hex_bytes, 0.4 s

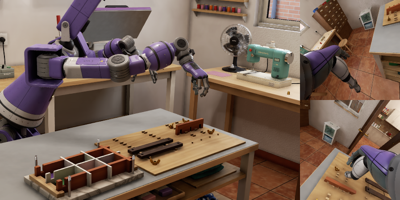R 239 468 1824, 10 100 2, 66 -5 -75, 22, tips 15 28 124, 23 65 125, 6 65 125, -10 40 66. L -10 533 2296, 0 100 0, -100 0 7, 96, tips 15 12 123, 21 -106 124, 4 -106 125, -13 -107 122. Base. Camera 654, 1 27 96, 100 -4 0

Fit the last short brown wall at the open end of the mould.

7E175D8F586E73E7E8C4E800800800800800800800800800800800800800800800800800800000800800800800800800800800800800800800800800800
